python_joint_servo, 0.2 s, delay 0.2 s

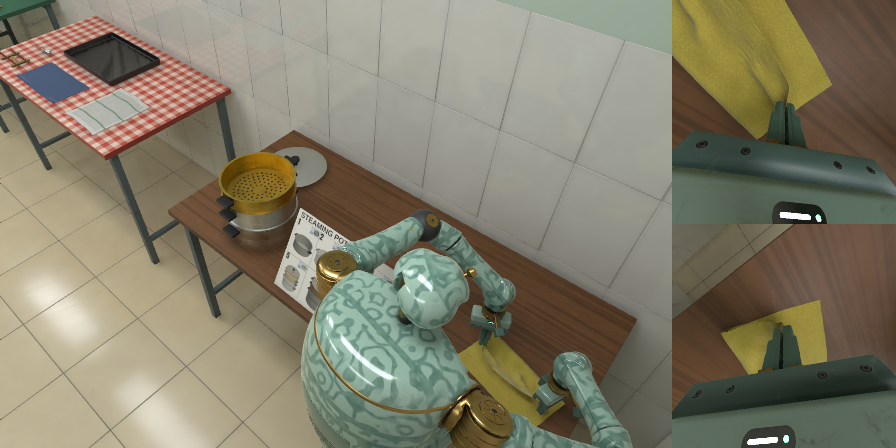R joints 72 49 -87 103 105 -97 1, 426 -241 47, -13 1 -99, -98 12 13, 2. L joints 97 7 -122 80 124 -66 121, 456 7 50, -15 -10 -98, -61 79 1, 2. Torso joints 309. Base. Camera -405 -419 1462, 41 56 -72, 80 -59 -1
right.servo_j([1.253, 0.856, -1.526, 1.795, 1.835, -1.694, 0.017])
right.gripper.move(0.002)
left.servo_j([1.688, 0.115, -2.126, 1.393, 2.170, -1.148, 2.118])
left.gripper.move(0.002)
torso.move(0.309)
base.move(0.000, 0.000, 0.000)

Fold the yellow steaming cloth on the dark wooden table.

right.servo_j([1.209, 0.863, -1.534, 1.810, 1.778, -1.653, 0.016])
right.gripper.move(0.000)
left.servo_j([1.659, 0.113, -2.146, 1.412, 2.118, -1.105, 2.138])
left.gripper.move(0.004)
